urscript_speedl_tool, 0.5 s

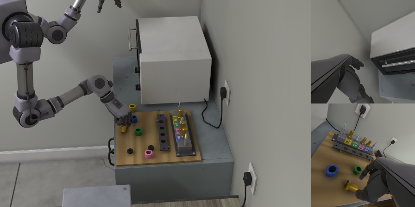R -149 1301 1610, 0 100 0, 90 0 -43, 16, tips 15 25 125, 22 68 126, 5 44 74, -11 40 66, -27 38 59. L -241 1026 2212, 0 100 0, -82 0 -57, 96, tips 15 12 123, 26 -105 124, 5 -106 125, -16 -106 122, -40 -102 103. Base. Camera 1354, 0 59 80, 100 0 0

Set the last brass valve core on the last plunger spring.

speedl(in_tool([-0.003, -0.003, 0.011, -0.01, 0.00, 0.01]), a=5) # right
rq_move(213) # right
set_thumb([0.000, 0.000, 0.000]) # right
set_index([0.000, 0.000, 0.000]) # right
set_middle([0.000, 0.000, 0.000]) # right
set_ring([0.000, 0.000, 0.000]) # right
set_little([0.000, 0.000, 0.000]) # right
speedl(in_tool([0.000, 0.000, 0.000, 0.00, 0.00, 0.00]), a=5) # left
rq_move(0) # left
set_thumb([0.000, 0.000, 0.000]) # left
set_index([0.000, 0.000, 0.000]) # left
set_middle([0.000, 0.000, 0.000]) # left
set_ring([0.000, 0.000, 0.000]) # left
set_little([0.000, 0.000, 0.000]) # left
set_base([0.000, 0.000, 0.000])
